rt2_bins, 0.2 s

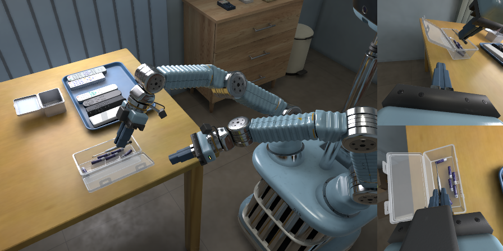R 743 -252 833, 57 8 -82, 1 -100 -10, 8. L 621 -130 801, 88 -32 -34, -34 -94 -1, 0. Camera 917 451 1540, -38 -63 -68, -86 51 0

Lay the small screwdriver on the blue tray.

0 128 128 128 128 128 128 255 128 128 128 128 128 128 255
